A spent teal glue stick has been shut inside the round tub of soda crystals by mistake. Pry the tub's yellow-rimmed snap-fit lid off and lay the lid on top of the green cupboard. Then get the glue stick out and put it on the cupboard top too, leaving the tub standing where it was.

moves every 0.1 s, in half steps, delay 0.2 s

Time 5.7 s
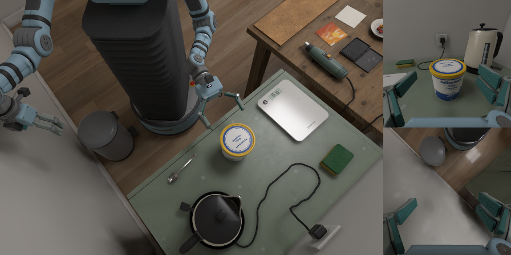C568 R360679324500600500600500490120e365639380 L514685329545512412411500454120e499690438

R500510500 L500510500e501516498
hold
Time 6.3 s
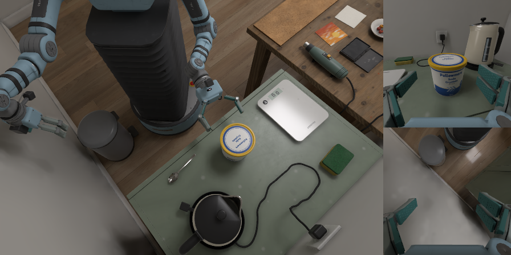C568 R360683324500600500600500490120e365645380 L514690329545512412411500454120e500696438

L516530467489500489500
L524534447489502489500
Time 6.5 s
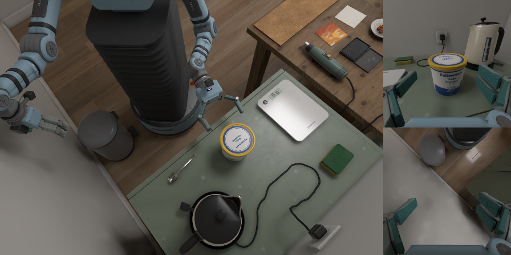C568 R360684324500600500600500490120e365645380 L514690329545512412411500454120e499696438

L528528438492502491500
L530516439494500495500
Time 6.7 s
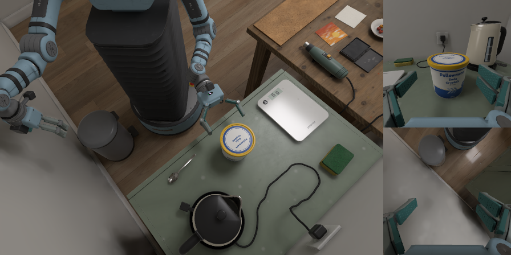C568 R360684324500600500600500490120e365645380 L516693326546506412411502454120e498697436

L526506447498500499493
L520500462
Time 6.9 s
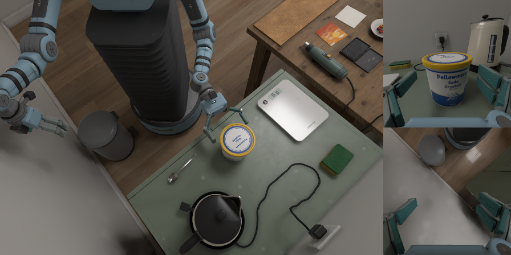C568 R360684324500600500600500490120e365645380 L519696319546501411411503454120e498696430

L514498476
L507496488
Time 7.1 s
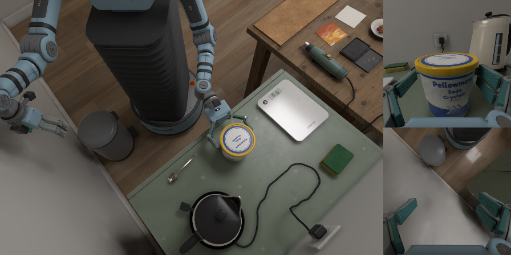C568 R360684324500600500600500490120e365645380 L522697314546499411411503454120e499695424

L501494496
L500496500
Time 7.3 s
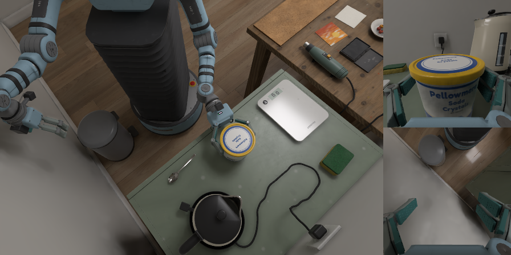C568 R360684324500600500600500490120e365645380 L524697310546500411411503454113e499694421

hold
hold
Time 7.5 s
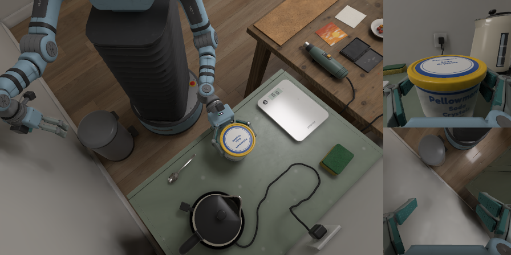C568 R360684324500600500600500490120e365645380 L524696309546500411411503454113e499694421

L500498500500500500483
hold
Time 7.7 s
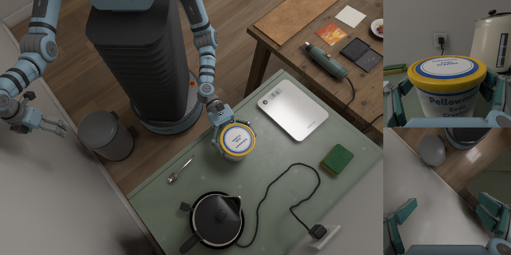C568 R360684324500600500600500490120e365645380 L524696309546500411411503454113e500694421

hold
L499500502
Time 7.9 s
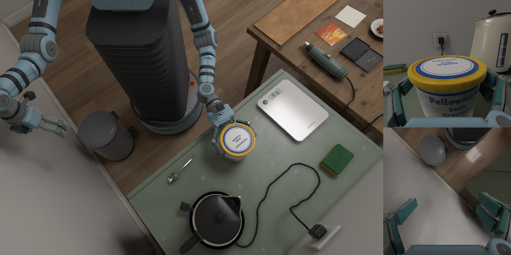C568 R360684324500600500600500490120e365645380 L524696309546500411411503454111e500694421

hold
hold
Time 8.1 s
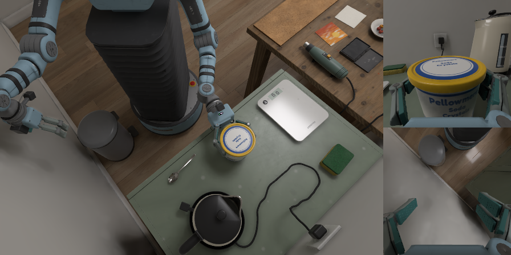C568 R360684324500600500600500490120e365645380 L524696309546500411411503454105e500694421

L496506499505500509500
L491512498512498520500
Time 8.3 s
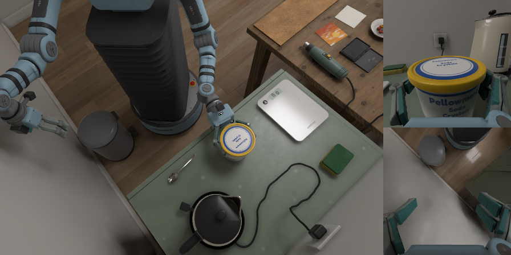C568 R360684324500600500600500490120e365645380 L524696309546500411411503454105e500694421

L488516499516498528500
L490520497515500530514
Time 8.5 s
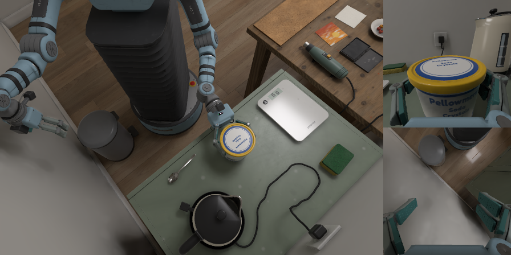C568 R360684324500600500600500490120e365645380 L524696309546504412411502454106e500693421

L494516498513502516500
L503506500511504496500
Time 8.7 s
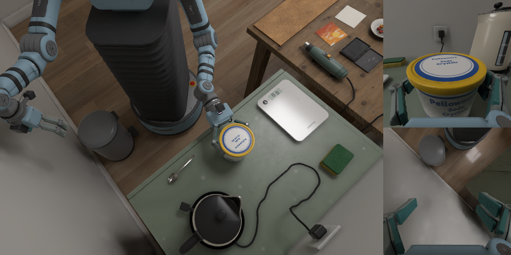C568 R360684324500600500600500490120e365645380 L523697310547513413412498453106e499693420

L504500501506504492500
hold
